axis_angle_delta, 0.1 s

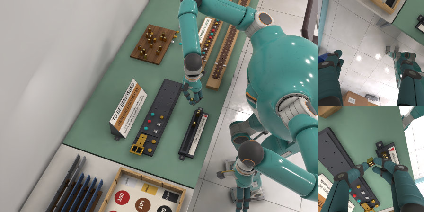R 404 -17 86, -3 1 -100, -67 74 3, 8, tips 0 -13 145, 12 13 146, -12 11 145. L 330 480 235, 0 0 -100, 0 -100 0, 126, tips 0 75 145, 12 -74 147, -12 -74 147. Base. Camera 634 978 1394, -5 -60 -80, -100 9 0

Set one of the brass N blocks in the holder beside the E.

right position: -1.2 4.2 -0.8; rotation: 0.11 0.12 -0.99 3.0; gripper: 0.5; thumb: 0.0 0.2 -0.1; index: 0.0 -0.3 -0.1; middle: 0.0 0.0 0.0
left position: 0.0 0.0 0.0
base: 0.0 0.0 0.0
